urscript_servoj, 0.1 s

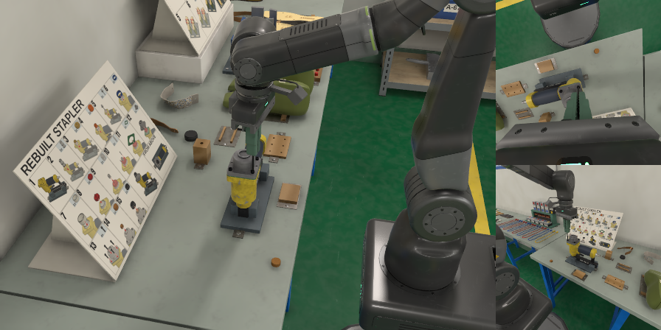R joints -5 11 98 0 71 -165, 423 -35 1024, 0 0 -100, 18 98 0, 3. Torso joints 403. Base. Camera 261 821 1673, 15 -77 -62, -98 -20 1
servoj([-0.0840, 0.1975, 1.7135, 0.0009, 1.2310, -2.8817])
rq_move(247)
set_torso([0.403])
set_base([0.000, 0.000, 0.0000])

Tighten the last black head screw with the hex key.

servoj([-0.0818, 0.2011, 1.7160, 0.0046, 1.2244, -2.9703])
rq_move(255)
